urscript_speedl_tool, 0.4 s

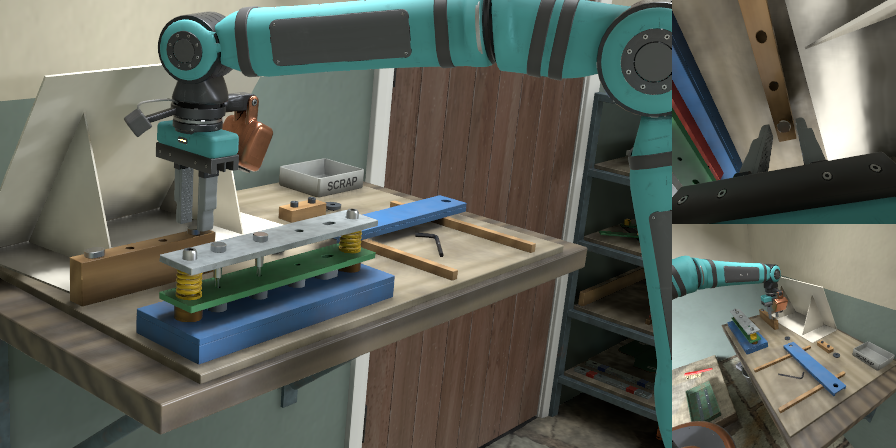R -158 403 1308, 0 100 0, -74 0 67, 32. Base. Camera 493, 2 29 96, 100 -7 0

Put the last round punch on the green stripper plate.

speedl(in_tool([0.000, 0.000, 0.013, 0.00, 0.00, 0.00]), a=5)
rq_move(182)
set_base([0.000, 0.000, 0.000])
